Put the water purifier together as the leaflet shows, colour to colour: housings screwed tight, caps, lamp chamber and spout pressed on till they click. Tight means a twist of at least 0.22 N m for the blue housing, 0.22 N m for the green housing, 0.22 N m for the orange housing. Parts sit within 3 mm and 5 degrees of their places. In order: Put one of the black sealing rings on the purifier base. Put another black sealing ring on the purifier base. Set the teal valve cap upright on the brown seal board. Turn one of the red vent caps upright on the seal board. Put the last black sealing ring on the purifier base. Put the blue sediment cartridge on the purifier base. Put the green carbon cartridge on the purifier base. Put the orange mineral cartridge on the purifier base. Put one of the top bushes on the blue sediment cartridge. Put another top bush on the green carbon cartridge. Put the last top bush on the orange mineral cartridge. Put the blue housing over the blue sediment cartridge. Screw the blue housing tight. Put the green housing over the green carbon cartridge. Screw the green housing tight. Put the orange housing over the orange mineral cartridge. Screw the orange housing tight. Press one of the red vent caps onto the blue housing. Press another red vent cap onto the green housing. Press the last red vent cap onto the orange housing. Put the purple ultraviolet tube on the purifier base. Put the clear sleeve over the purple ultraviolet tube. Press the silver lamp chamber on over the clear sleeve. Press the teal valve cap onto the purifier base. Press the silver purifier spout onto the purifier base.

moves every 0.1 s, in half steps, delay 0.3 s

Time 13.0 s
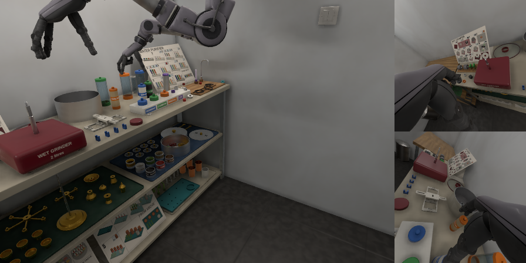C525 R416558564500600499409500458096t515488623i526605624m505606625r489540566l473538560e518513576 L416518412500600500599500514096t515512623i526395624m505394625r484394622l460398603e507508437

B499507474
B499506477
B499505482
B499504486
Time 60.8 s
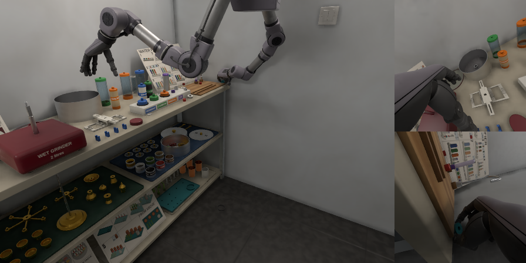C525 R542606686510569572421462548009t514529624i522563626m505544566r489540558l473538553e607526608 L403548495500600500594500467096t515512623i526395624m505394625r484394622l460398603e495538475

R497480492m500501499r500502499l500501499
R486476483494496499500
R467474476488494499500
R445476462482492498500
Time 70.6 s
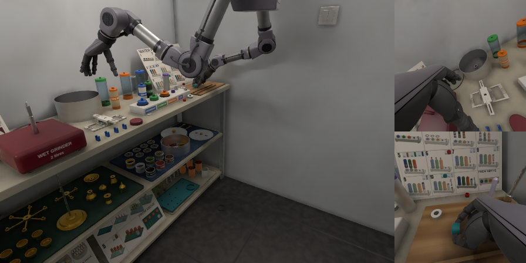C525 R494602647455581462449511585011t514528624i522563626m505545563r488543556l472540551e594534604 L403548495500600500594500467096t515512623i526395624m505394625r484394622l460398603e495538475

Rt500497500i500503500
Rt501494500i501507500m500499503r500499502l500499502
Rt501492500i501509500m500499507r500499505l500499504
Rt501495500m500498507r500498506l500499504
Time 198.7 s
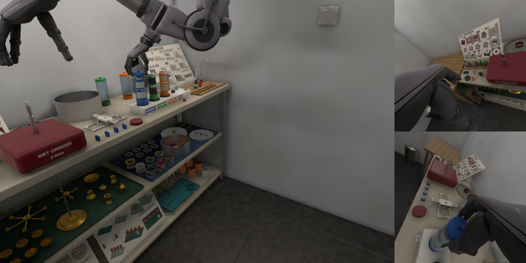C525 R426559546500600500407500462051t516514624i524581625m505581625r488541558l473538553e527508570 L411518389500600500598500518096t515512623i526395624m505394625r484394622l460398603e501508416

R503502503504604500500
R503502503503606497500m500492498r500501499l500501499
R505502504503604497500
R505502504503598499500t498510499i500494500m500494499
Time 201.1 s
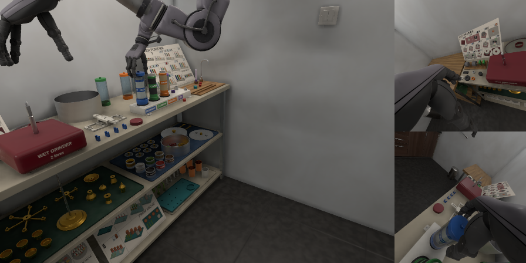C525 R427559547500600502459502409072t515503624i524590625m505590625r489540566l473537559e516504580 L411518389500600500598500518096t515512623i526395624m505394625r484394622l460398603e501508416

R501498498498472499500t500510500i499490500m500490500
Rt500511500i499489500m500489500
Rt500506500i500499500m500499500
R499500502t500502500i500499500m500498500
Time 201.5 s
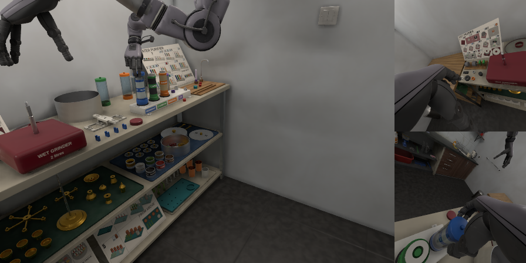C525 R426559547499600500507500400060t515509624i524583625m505584625r489540566l473537559e502504578 L411518389500600500598500518096t515512623i526395624m505394625r484394622l460398603e501508417

R499500502501504498500t500508499i500496499m500496498r500501498l500500498
R500500500501516498500t500512498i499492499m500492498r500500497
R500500500502534501500t500511499r500500497l500500497
R499500502502564501500t501514499i499491500m500490499r500500497
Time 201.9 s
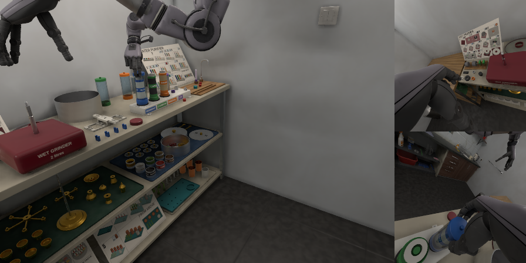C525 R426559547499600499509499400054t515513625i524582625m505582626r489540566l473537559e501504577 L411518389500600500598500518096t515512623i526395624m505394625r484394622l460398603e501508416

R499500502502590501500r500500497l500500498
R501500503499602502500i499491499l500500498
R501502503499606502500i499490499r500501497l500500498
R498502504502606501500
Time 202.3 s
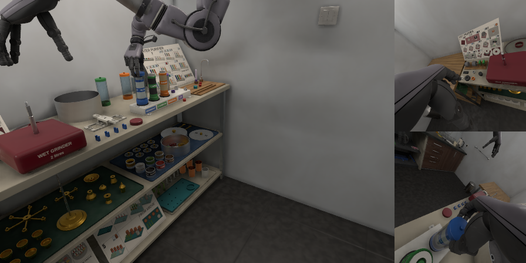C525 R426559546500600501476501403052t515514624i524581625m505581625r489540562l473537556e507504580 L411518389500600500598500518096t515512623i526395624m505394625r484394622l460398603e501508416

R498502504502604501500t500512498m500490498r500501497l500501498
R500502504502606501500
R502502505502606501500
R502502505504604500500t499513498r500501499l500501498
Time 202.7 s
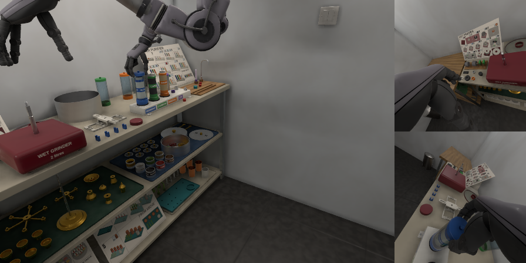C525 R426559546501600500416501446051t517514625i524581625m505581626r488541558l473538554e523506575 L411518389500600500598500518096t515512623i526395624m505394625r484394622l460398603e501508416

R502502505504606500500
R502502505503606499500
R503502503503604499500
R505502504503604497500t497514498m500493499r500501499l500501500
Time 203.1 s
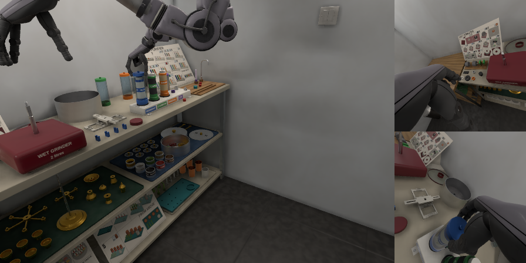C525 R426559546500600499402500518052t517514624i524580625m505580625r488542556l473539552e531513550 L411518389500600500598500518096t515512623i526395624m505394625r484394622l460398603e501508416

R505502504503598497500t498511499i500494499m500495499r500501500
R505502504503566497500t499504500i500498500m500498500r500500501
R505502504503530497500t501500500i500501500m500501500r500499501l500499500
R506502502501494498500r500499500
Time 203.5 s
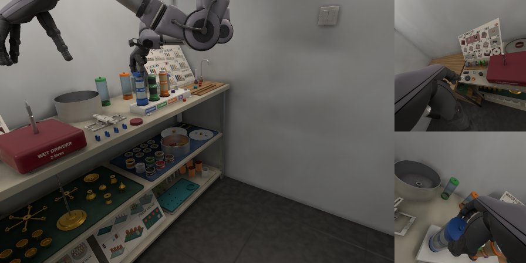C525 R426559546500600499440501580052t517513624i523580625m505580625r488543556l472540551e524515529 L411518389500600500598500518096t515512623i526395624m505394625r484394622l460398603e501508417

R506502502501468498500t499500500i500502500m500502500
R504502502501438498500t499500500
R502502501500414500500t499498500i500503500m500504500
R502500501500402500500t499494500i501506500m500507500r500499503l500499502
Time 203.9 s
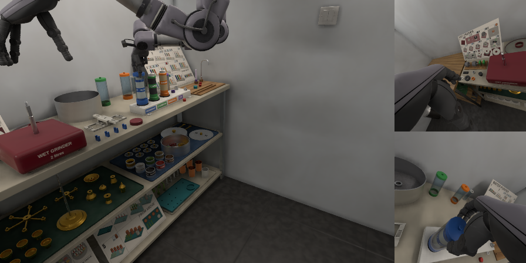C525 R426559547500600500453500588055t518511625i524581625m505580625r488542556l472539551e519515525 L411518389500600500598500518096t515512623i526395624m505394625r484394622l460398603e501508417

R500498500498398499500t498492500i501509500m500508500r500499505l500499505
R498498499497396501500t498494500i501506500r500499505l500499506
R499498502497398501500t499498500r500499506l500499505
R502500501497400501500r500499505l500500503
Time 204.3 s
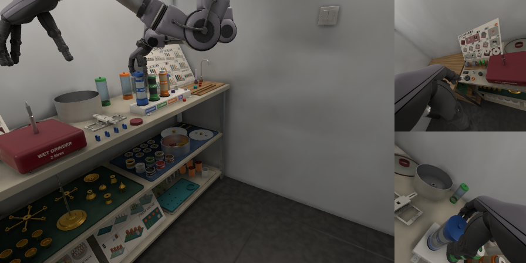C525 R427559547501600501411500546064t517507625i524586626m505586625r488541558l473538552e528515534 L411518389500600500598500518096t515512623i526395624m505394625r484394622l460398603e501508416

R500498500497398501500l500500502
R501498498498400499500
R498498499498396499500r500500501l500500501
R498500499498398499500
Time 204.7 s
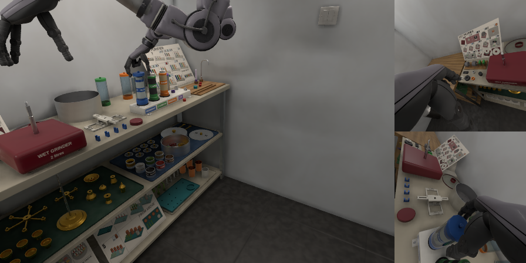C525 R426559547500600502403500476072t516503625i524591626m505590625r489540565l473538558e531511558 L411518389500600500598500518096t515512623i526395624m505394625r484394622l460398603e501508416

R500498500498400499500
R500498500496398498500t499500500
R498496499496402498500t499501500i500499500m500498500
R498496499496422498500t500504500i500495500m500495500
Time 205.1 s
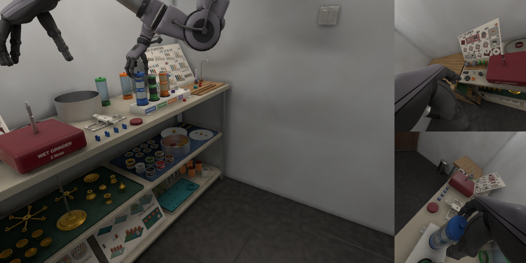C525 R426560547499600502443501418072t516504625i524591626m505590625r489540566l473538559e520505578 L411518389500600500598500518096t515512623i526395624m505394625r484394622l460398603e501508416

R499498497498448499500t500508500i499492500m500492500
R501500498498474499500t500510500i499490500m500490500
Rt500511500i499489500m500489500
R500500500501498498500t500510500i499490500m500501500
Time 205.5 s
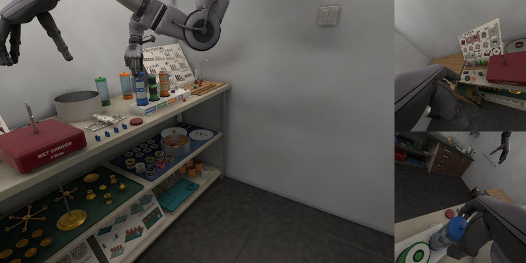C525 R426559547499600500501500400066t515506625i524588626m505587625r489540566l473538559e504504579 L411518389500600500598500518096t515512623i526395624m505394625r484394622l460398603e501508417

Rt500502500i500500499m500499500
Rt501507499i500498499m500496498r500500498l500500498
R501500503500502500500t501512498i500494499m500491498r500500497
R500500500500516500500m500492498l500500497
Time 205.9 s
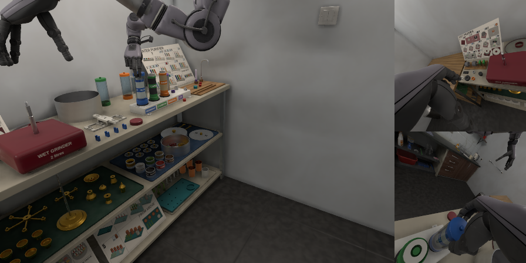C525 R426559546499600500509500400053t515513625i523580626m505582626r489540566l473538559e501505577 L411518389500600500598500518096t515512623i526395624m505394625r484394622l460398603e501508416

R499500502500534500500t501513498i499491499m500490498r500500497
R499500502500564500500r500500497l500500498
R501500503500590500500l500500498
R501500503502602501500r500500497l500500498
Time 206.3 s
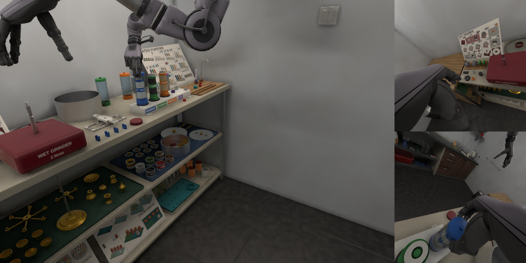C525 R426559546499600500501500400052t515514624i524581625m505581625r489540563l473538557e502505577 L411518389500600500598500518096t515512623i526395624m505394625r484394622l460398603e501508416

R501502503501604503500
R501502503501604503500t500513499r500501497l500501498
R500500504502604501500
R500500504502606501500
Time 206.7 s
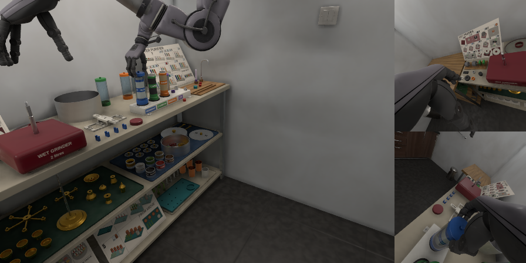C525 R426559546500600501442501419052t516514624i524581625m505581625r489540560l473538554e516504580 L411518389500600500598500518096t515512623i526395624m505394625r484394622l460398603e501508416

R500502504502606501500t499513498r500501499l500501498
R500502504502606501500
R502502505504604500500
R502502505504602500500t498513498m500491499r500501499l500501499
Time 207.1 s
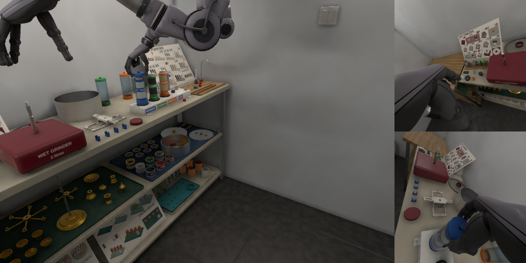C525 R426559546500600500402500481052t517514625i524581625m505581625r488541557l473539553e529510563 L411518389500600500598500518096t515512623i526395624m505394625r484394622l460398603e501508416

R503502503503604499500
R502502505503606499500
R505502504503600497500t497511499i500494500m500494499
R505500504503566497500t499504500i500498500m500498500
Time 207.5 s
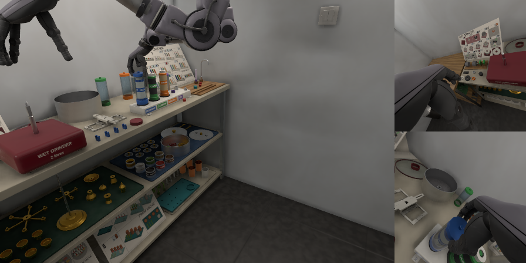C525 R426559546500600499415500553052t517513624i524580625m505580625r488542556l472540551e530514538 L411518389500600500598500518096t515512623i526395624m505394625r484394622l460398603e501508416

Rt500501500i500501500m500501500
R505502504501494498500t501500500i500501500m500501500
R504502502501468498500i500502500m500502500
R502502501499438497500t499500500m500502500
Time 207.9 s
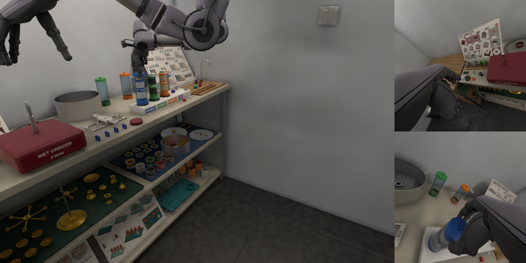C525 R426559546500600500458500591053t516512624i523580625m505580625r488543556l472540550e519515525 L411518389500600500598500518096t515512623i526395624m505394625r484394622l460398603e501508417

R502502501498412499500t499498500i500504500m500504500
R501500503500400500500t499493500i501506500m500507500r500499503l500499503
R502500501499398502500t499492500i501508500m500508500r500498506l501498505
R498498499497400501500i500505500r500497507l501498506
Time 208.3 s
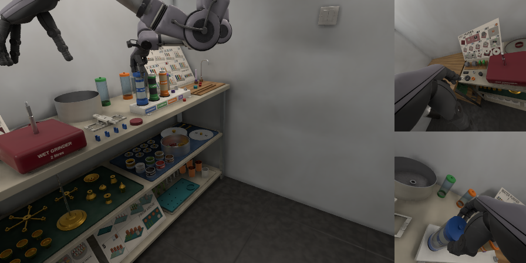C525 R426560546501600500433501574056t517511624i524583625m505582625r488543556l472540550e523515528 L411518389500600500598500518096t515512623i526395624m505394625r484394622l460398603e501508416

R499498502497400501500t499498500r500499506l500499505
R500498500497398501500r500500504l500499504
R500498500498396499500
R500498500498396499500
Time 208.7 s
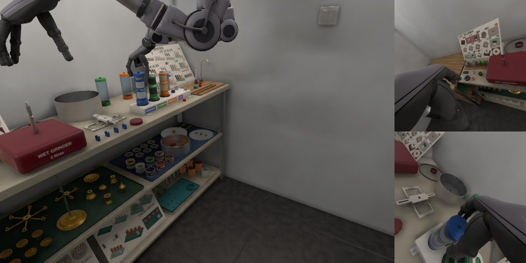C525 R426560547501600501401501512072t516503625i524590625m505590625r489540562l473538556e531514545 L411518389500600500598500518096t515512623i526395624m505394625r484394622l460398603e501508416

R498498499497398501500r500500501
R500498500497398501500
R498498499498396499500
R498498499496398498500
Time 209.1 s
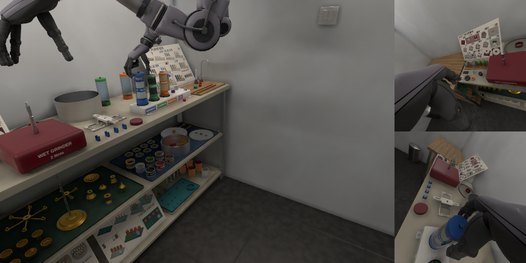C525 R426560547500600502418501443072t515504625i524590625m505590625r489540565l473537559e526508570 L411518389500600500598500518096t515512623i526395624m505394625r484394622l460398603e501508416

R499496497496402498500t500501500i500497500m500498500
R498496499496422498500t500505500i499494500m500495500
R499496497496448498500t500508500i499491500m500492500
R500498500498474499500t500510500i499490500m500490500
